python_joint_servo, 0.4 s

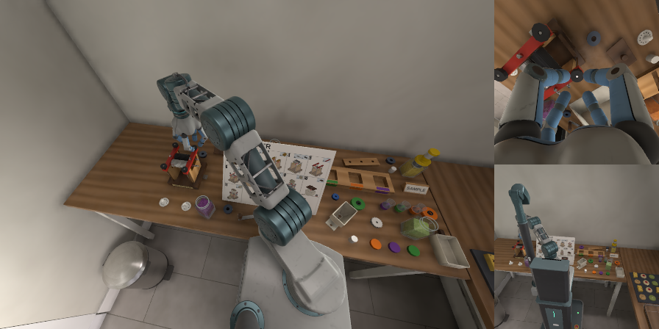R joints -44 -8 41 65 0 74 134, 480 498 187, 0 1 -100, 14 -99 -1, 37, tips 0 -28 157, 28 0 157, 0 28 157, -28 0 157. Torso joints 585. Base. Head 10 55. Camera 11 176 766, 56 10 -82, 17 -98 0
arm.servo_j([-0.763, -0.140, 0.713, 1.133, -0.008, 1.287, 2.340])
arm.gripper.move(0.037)
arm.move_thumb(0.000, -0.028, 0.157)
arm.move_index(0.028, 0.000, 0.157)
arm.move_middle(0.000, 0.028, 0.157)
arm.move_ring(-0.028, 0.000, 0.157)
torso.move(0.585)
base.move(0.000, 0.000, 0.000)
head.move(0.175, 0.961)

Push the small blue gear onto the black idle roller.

arm.servo_j([-0.684, -0.231, 0.363, 1.505, -0.009, 1.272, 2.479])
arm.gripper.move(0.041)
arm.move_thumb(0.000, -0.030, 0.157)
arm.move_index(0.030, 0.000, 0.157)
arm.move_middle(0.000, 0.030, 0.158)
arm.move_ring(-0.029, 0.000, 0.158)
